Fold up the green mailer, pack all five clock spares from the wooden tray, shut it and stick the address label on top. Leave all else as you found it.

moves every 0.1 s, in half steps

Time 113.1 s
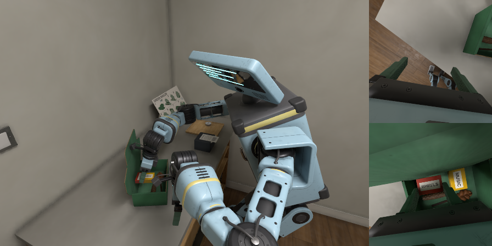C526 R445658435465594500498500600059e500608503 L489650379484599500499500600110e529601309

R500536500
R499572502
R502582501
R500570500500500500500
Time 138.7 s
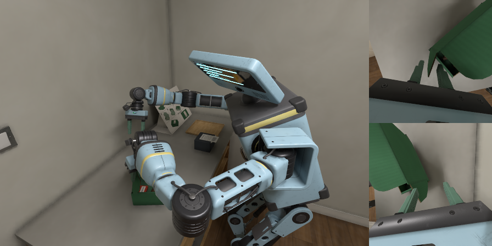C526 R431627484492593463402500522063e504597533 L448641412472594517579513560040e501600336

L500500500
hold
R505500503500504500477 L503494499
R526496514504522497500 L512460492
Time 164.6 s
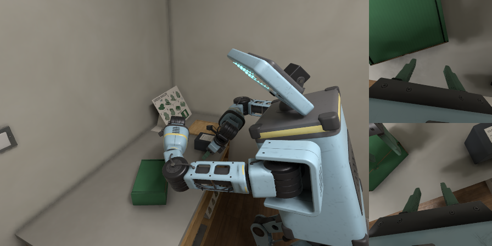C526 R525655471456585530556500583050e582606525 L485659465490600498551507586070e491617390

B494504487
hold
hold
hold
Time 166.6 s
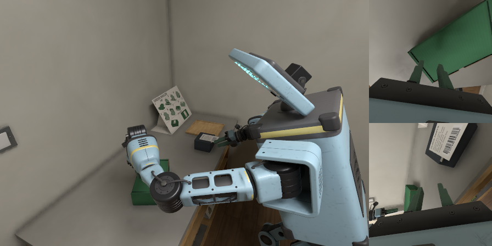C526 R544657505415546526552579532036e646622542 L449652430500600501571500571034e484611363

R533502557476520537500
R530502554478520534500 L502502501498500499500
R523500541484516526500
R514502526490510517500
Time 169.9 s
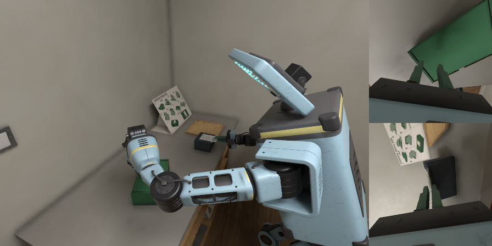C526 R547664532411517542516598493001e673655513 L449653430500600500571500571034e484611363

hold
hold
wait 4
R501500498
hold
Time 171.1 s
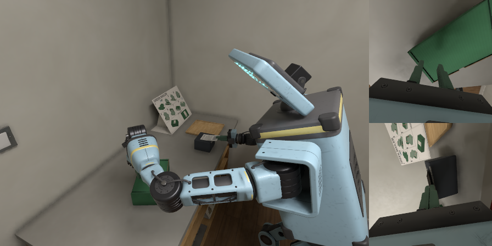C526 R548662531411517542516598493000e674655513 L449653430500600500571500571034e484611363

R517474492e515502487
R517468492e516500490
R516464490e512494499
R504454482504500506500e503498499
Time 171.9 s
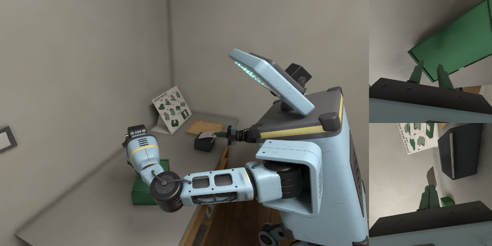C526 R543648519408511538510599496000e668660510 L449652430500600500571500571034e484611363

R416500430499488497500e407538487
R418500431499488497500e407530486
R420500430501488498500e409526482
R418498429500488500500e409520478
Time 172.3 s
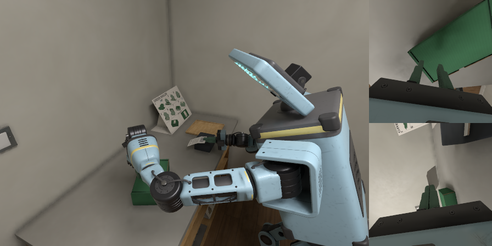C526 R522648501405512529512599497000e647668506 L449653430500600500571500571034e484611363

R418496431498488499500e410514476
R418496431498488499500e411508474
R418498429500488500500e414504471
R418496429500490500500e415498469
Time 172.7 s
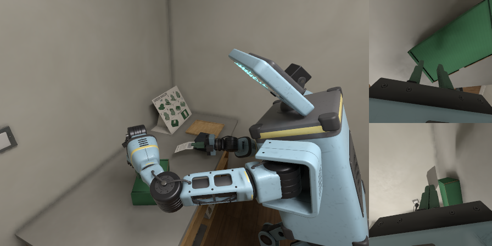C526 R504647486403513521512599498000e627670499 L449653430500600500571500571034e484611363

R419496432498490499500e418492468
R419498432499488497500e421488466
R420500430499488497500e424484465
R418502429499488497500e425480463
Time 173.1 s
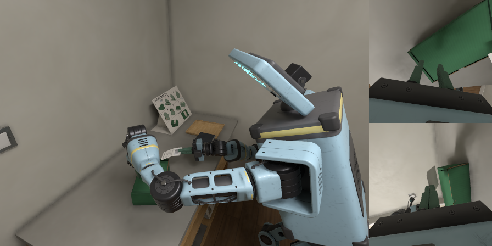C526 R485647470402514513514599498000e609667491 L449653430500600500571500571034e484611363

R418504431499488497500e427476462
R419506432499488497500e430470461
R419506432499488497500e431466459
R419506432499488497500e428456464
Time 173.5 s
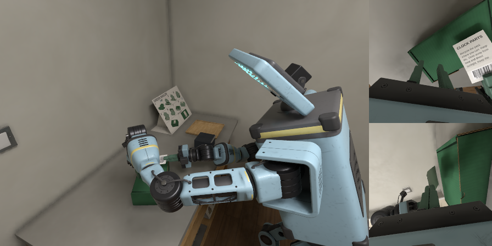C526 R467648454401516504516599500000e593661482 L449653430500600500571500571034e484611363

R426508437500490496500e434452467
R456504462499494497500e460470477
hold
R501502503
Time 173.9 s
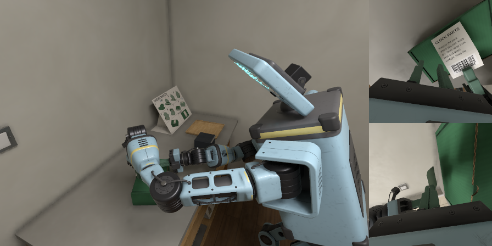C526 R459648447401517500517599500000e583654477 L449653430500600500571500571034e484611363

hold
R499502502
hold
R499502502
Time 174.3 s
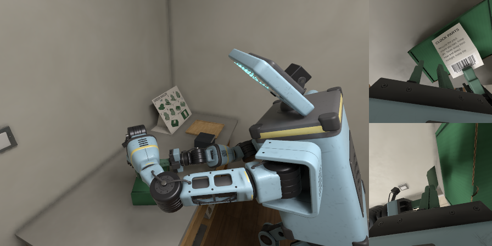C526 R459648447401517500517599500000e583654477 L449653430500600500571500571034e484611363

R499502502
hold
hold
R509522504
R518542508500502500500 L499502506
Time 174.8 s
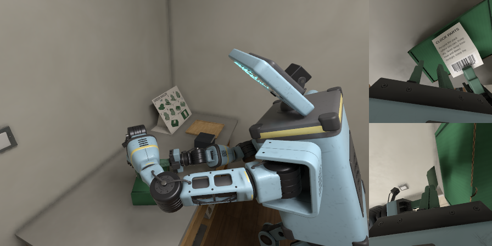C526 R460650448401517500517599500000e584655477 L449653430500600500571500571034e484611363

R518544508 L496512538
R513532501 L493522572
R508528502e510510498 L492534583
R506522501 L491540571
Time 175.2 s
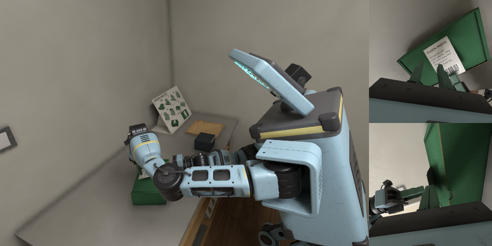C526 R463659449402517501517599500000e589660475 L448657443501600500571499571034e486612376

R504514500 L494542541
R503508499 L497540516
R501504498 L498536504
L499528502
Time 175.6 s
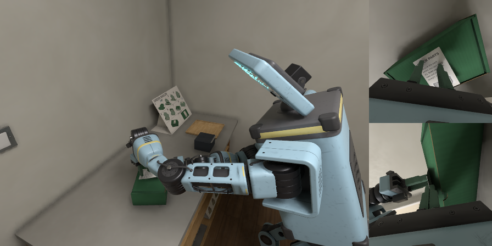C526 R463661449401517501517599500000e590660475 L447666448500600500571500571034e488614383

R500500500 L500518500
L500514500
hold
hold
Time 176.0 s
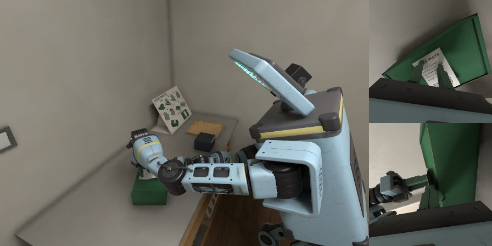C526 R463661449402518501518598500000e590660475 L447667448501600501571499570034e488615383

R502488501501500503514
R507482499
R529482498
R555488499500500500500 L498506499
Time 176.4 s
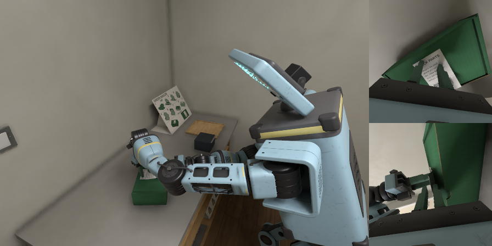C526 R464659449401517501517599500014e591661476 L447667449501600500571499570035e488615383

R573478499e549526532 L498484499499500502500
R572472501500500500536e547522533 L506462501
R547482500e529512518 L539464501e490488473
R518498499 L572486498
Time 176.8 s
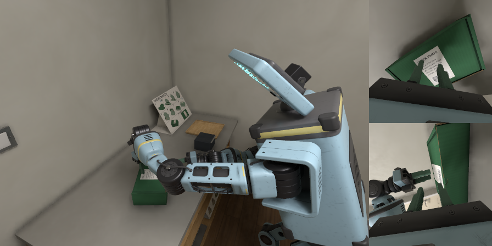C526 R480654449401517501517599500042e600666482 L451661449500600500571500570034e487613381

L565506497
L542524500
L520534500
L505534498
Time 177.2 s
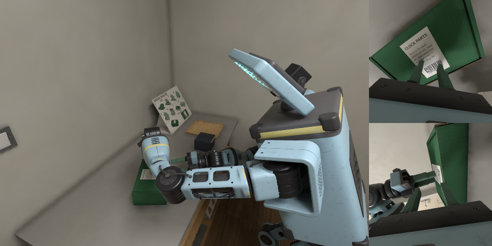C526 R480654449401517501517599500050e601666482 L461665448500600500571500570034e487617376

L500522500
L500504500
L500476500
L500448500
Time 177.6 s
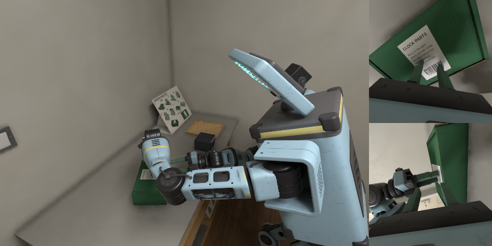C526 R480654449401517501517599500050e601666482 L461666448500600500571500570034e487617376

L500456500
L501484498
hold
hold
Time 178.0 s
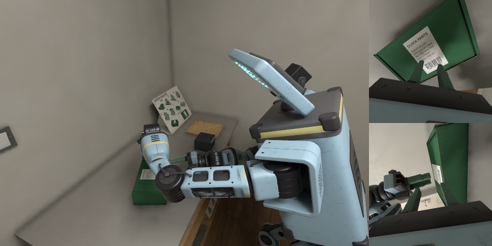C526 R480654449401517501517599500050e601666482 L461660448500600500571500570034e487615376

hold
hold
R501498498
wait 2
R500498500
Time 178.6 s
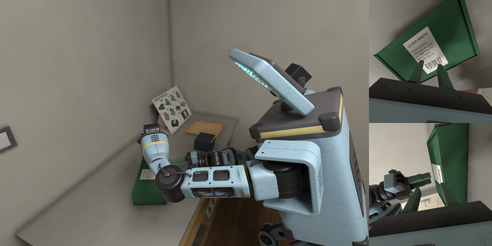C526 R480654448401517501517599500050e600666482 L461660448500600500571500570034e487615376

hold
hold
R533474500500500500520 L498478471500500500540
R563450498 L497456439500500500540
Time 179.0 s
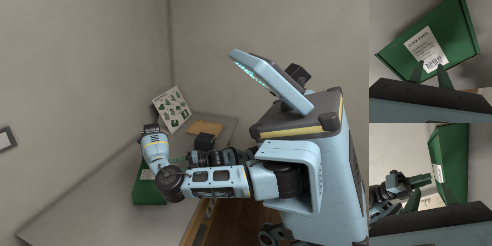C526 R483651449401517501517599500051e602667483 L461658446500600500571500570041e486615374

R547464498 L499446427500500500540
L498448428500502500534e492474432
R499500502 L495448429e492456428
L495452434e496462437
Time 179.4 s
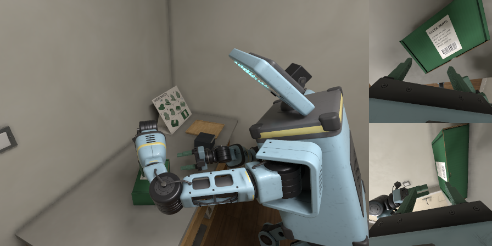C526 R489646448401517501517599500070e604667485 L460646430499600500572500570090e484608358

L500472458e499482464
L501490487
hold
hold
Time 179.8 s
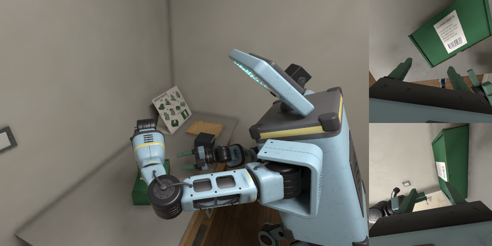C526 R489646448401517501517599500070e604668485 L460643425499600500572500570090e484606353

hold
hold
hold
R500502500
hold
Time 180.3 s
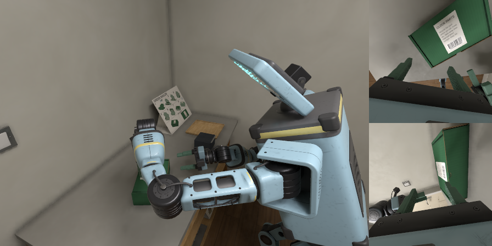C526 R489646448401517501517599500070e604668485 L460643425500600500572500570090e484606354

hold
hold
hold
hold
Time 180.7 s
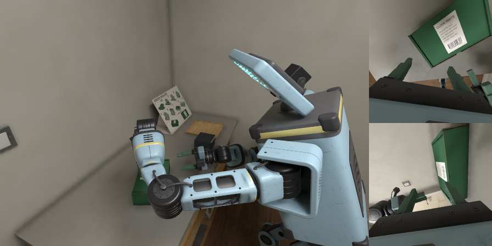C526 R489646448401517501517599500070e604668484 L460643425500600500572500570090e484606354

hold
hold
hold
hold
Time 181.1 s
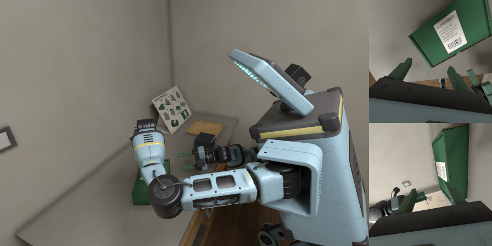C526 R489646448401517501517599500070e604668484 L460643425500600500572500570090e484606354

done
